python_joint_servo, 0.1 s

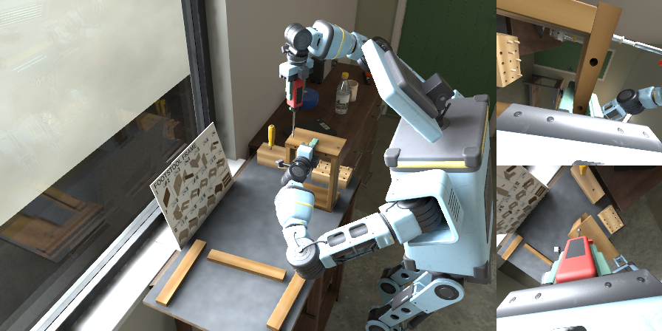R joints 144 6 -99 52 122 -107 76, 521 -55 1308, 1 1 -100, -46 -89 -1, 42. L joints 77 36 -68 109 135 -26 24, 435 -51 1119, 0 -100 0, 0 0 100, 18. Torso joints 472. Base. Camera 40 1221 2078, 37 -69 -62, -90 -44 -4
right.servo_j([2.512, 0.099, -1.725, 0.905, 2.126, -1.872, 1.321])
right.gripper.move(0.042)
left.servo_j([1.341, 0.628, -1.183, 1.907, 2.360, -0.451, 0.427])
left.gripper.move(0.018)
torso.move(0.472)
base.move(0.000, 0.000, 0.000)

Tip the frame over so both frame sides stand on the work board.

right.servo_j([2.500, 0.100, -1.731, 0.918, 2.122, -1.865, 1.330])
right.gripper.move(0.032)
left.servo_j([1.350, 0.631, -1.185, 1.914, 2.358, -0.445, 0.436])
left.gripper.move(0.000)
torso.move(0.470)
